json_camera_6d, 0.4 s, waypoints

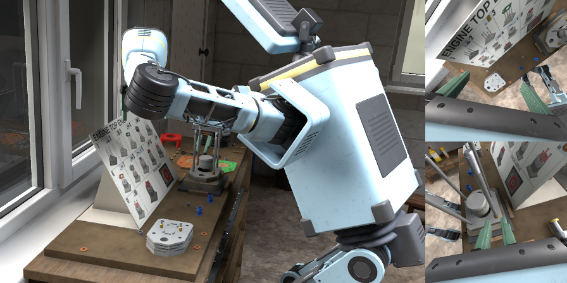R -41 34 1724, -25 86 -45, -96 -15 24, 21. L -188 -75 1301, -6 95 29, 91 -6 40, 110. Base. Camera 665, 7 -95 -29
{"right": {"position": [-0.041, 0.034, 1.724], "rotation": [-0.143, -0.488, -0.861, -0.958, -0.151, 0.245], "gripper": 0.021}, "left": {"position": [-0.188, -0.075, 1.301], "rotation": [-0.401, -0.292, 0.868, 0.914, -0.062, 0.401], "gripper": 0.110}, "base": [0.000, 0.000, 0.000]}

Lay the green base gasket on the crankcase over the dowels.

{"right": {"position": [-0.037, 0.025, 1.735], "rotation": [-0.142, -0.489, -0.861, -0.958, -0.150, 0.243], "gripper": 0.021}, "left": {"position": [-0.188, -0.075, 1.301], "rotation": [-0.401, -0.292, 0.868, 0.914, -0.062, 0.401], "gripper": 0.110}, "base": [0.000, 0.000, 0.000]}
